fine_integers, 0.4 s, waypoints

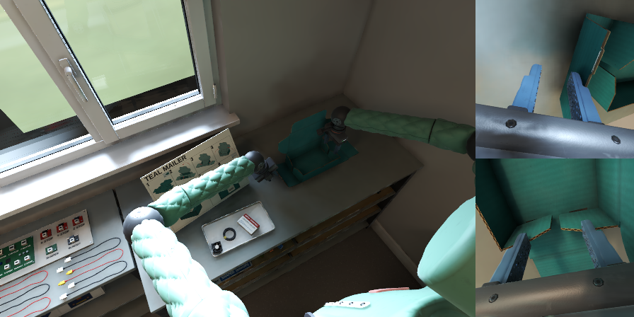R 846 -371 79, 0 0 -100, 98 21 0, 63. L 777 -46 57, 10 -47 -88, 18 -86 48, 33. Base. Camera 112 257 1180, 58 -13 -80, -26 -96 -4
84557,-37055,7920,19779,24366,-16,6300,77692,-4588,5712,26269,2686,697,3281,0,0,0

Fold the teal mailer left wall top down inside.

84359,-37087,7163,19808,24396,-27,6357,78191,-6934,6118,26092,2657,756,6986,2,3,1
